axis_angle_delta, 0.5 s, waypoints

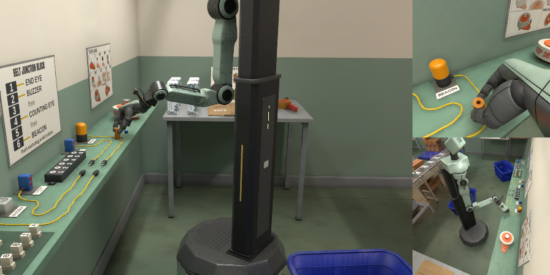R 369 424 48, 14 56 -82, 97 -25 0, 10, tips 19 35 149, 21 74 151, 8 52 89, -13 48 80. Base. Camera -999 1673 533, 55 -79 -28, -82 -57 1

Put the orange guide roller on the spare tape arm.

position: 0.4 -0.6 2.2; rotation: 0.46 0.51 -0.72 0.7; gripper: 0.0; thumb: 0.1 1.1 -0.3; index: 0.2 -1.2 -0.4; middle: 0.0 -0.1 -0.7; ring: 0.0 0.0 -0.6
base: 0.0 0.0 0.0
